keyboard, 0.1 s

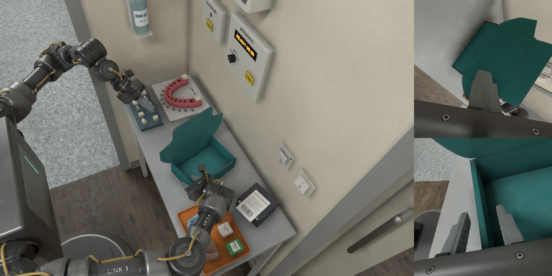R -16 1055 565, -50 64 58, 76 0 65, 40. L -175 872 787, 70 69 -18, 67 -72 -17, 0. Base. Camera 1122, 4 80 60, 100 -5 0

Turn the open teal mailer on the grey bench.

R> f1
